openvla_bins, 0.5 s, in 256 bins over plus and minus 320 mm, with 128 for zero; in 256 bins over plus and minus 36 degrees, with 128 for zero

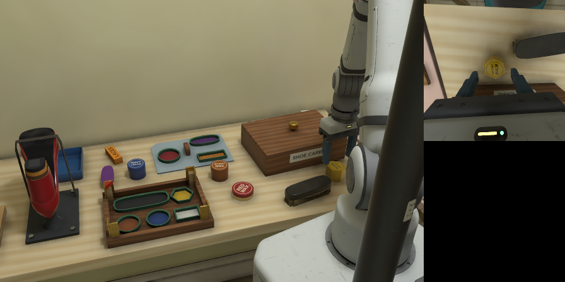R 341 41 1212, 2 84 54, -93 22 -30, 65. Base. Camera 769, -2 -84 -54

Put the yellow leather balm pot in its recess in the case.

128 140 135 128 126 127 129 128 128 128
